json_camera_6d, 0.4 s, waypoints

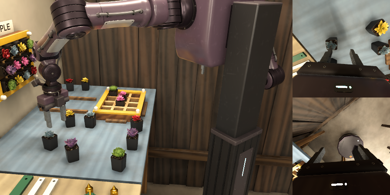R 362 -127 1421, -2 92 40, 84 23 -50, 110. L -355 93 1045, -2 92 40, 56 -32 76, 57. Base. Camera 1411, 2 -92 -40
{"right": {"position": [0.362, -0.127, 1.421], "rotation": [0.548, -0.325, 0.771, 0.836, 0.234, -0.496], "gripper": 0.110}, "left": {"position": [-0.355, 0.093, 1.045], "rotation": [-0.828, -0.237, 0.508, 0.560, -0.321, 0.764], "gripper": 0.057}, "base": [0.000, 0.000, 0.000]}

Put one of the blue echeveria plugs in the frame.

{"right": {"position": [0.361, -0.127, 1.421], "rotation": [0.548, -0.324, 0.771, 0.836, 0.234, -0.495], "gripper": 0.110}, "left": {"position": [-0.377, 0.108, 1.017], "rotation": [-0.881, -0.202, 0.427, 0.472, -0.339, 0.814], "gripper": 0.057}, "base": [0.000, 0.000, 0.000]}
